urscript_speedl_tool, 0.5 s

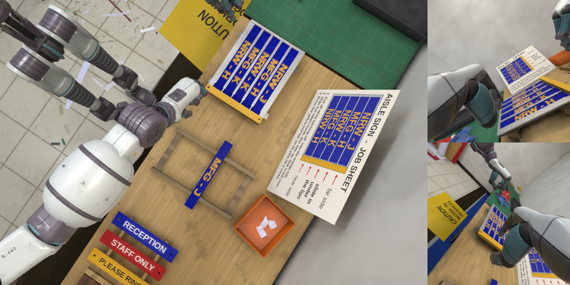R -58 848 185, 26 96 -5, 57 -11 82, 31, tips 22 23 153, 22 94 155, 9 54 93. L 56 860 472, 50 80 -34, -67 60 43, 0, tips 29 -54 100, 26 -60 154, 8 -54 93. Base. Camera 1041, 0 100 8, 100 0 0

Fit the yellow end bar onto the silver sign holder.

halt
